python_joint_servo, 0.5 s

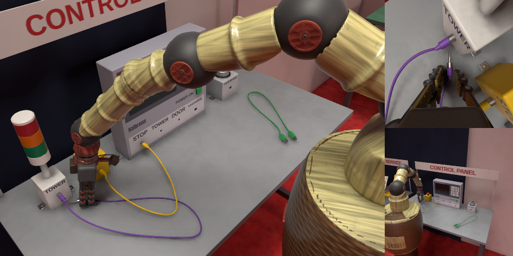R joints 1 62 44 30 9 33 -44, 810 9 876, 20 8 -98, 58 -81 5, 28. Torso joints 483. Base. Camera 222 556 1735, 28 -72 -63, -94 -35 -2
arm.servo_j([0.019, 1.078, 0.765, 0.528, 0.157, 0.571, -0.767])
arm.gripper.move(0.028)
torso.move(0.483)
base.move(0.000, 0.000, 0.000)

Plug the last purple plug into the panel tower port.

arm.servo_j([0.018, 1.071, 0.775, 0.534, 0.152, 0.555, -0.763])
arm.gripper.move(0.000)
